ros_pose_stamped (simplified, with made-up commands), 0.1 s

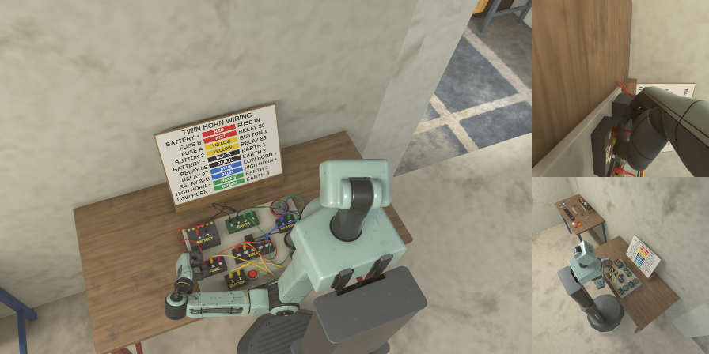R 363 276 55, 25 -76 -60, 96 28 5, 0, tips 20 44 128, 24 66 133, 8 54 77, -14 51 68. Base. Camera -294 327 1574, 51 -22 -83, -35 -93 3
pose: {position: {x: 0.3632, y: 0.2762, z: 0.0548}, orientation: {x: 0.546, y: 0.708, z: -0.253, w: 0.371}}
gripper: {position: 0.0000}
thumb: {thumb_x: 0.0196, thumb_y: 0.0445, thumb_z: 0.1283}
index: {index_x: 0.0244, index_y: 0.0664, index_z: 0.1330}
middle: {middle_x: 0.0080, middle_y: 0.0537, middle_z: 0.0766}
ring: {ring_x: -0.0137, ring_y: 0.0512, ring_z: 0.0680}
base: {forward: 0.0000, left: 0.0000, turn_left: 0.000}

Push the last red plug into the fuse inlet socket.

pose: {position: {x: 0.3625, y: 0.2770, z: 0.0528}, orientation: {x: 0.546, y: 0.709, z: -0.252, w: 0.370}}
gripper: {position: 0.0009}
thumb: {thumb_x: 0.0226, thumb_y: 0.0375, thumb_z: 0.1283}
index: {index_x: 0.0244, index_y: 0.0744, index_z: 0.1300}
middle: {middle_x: 0.0080, middle_y: 0.0507, middle_z: 0.0866}
ring: {ring_x: -0.0137, ring_y: 0.0482, ring_z: 0.0780}
base: {forward: 0.0001, left: 0.0000, turn_left: 0.000}
